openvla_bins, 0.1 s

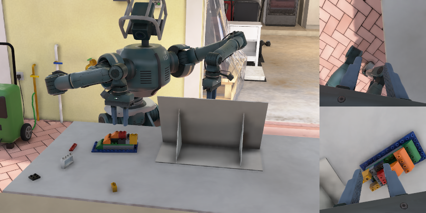R -161 64 1628, 1 96 27, -93 -9 36, 38. L 245 -20 1911, -1 94 33, -51 28 -81, 40. Base. Camera 737, 1 -94 -33

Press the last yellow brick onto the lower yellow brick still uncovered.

128 134 110 124 119 124 67 128 128 128 128 128 128 92 128 128 128
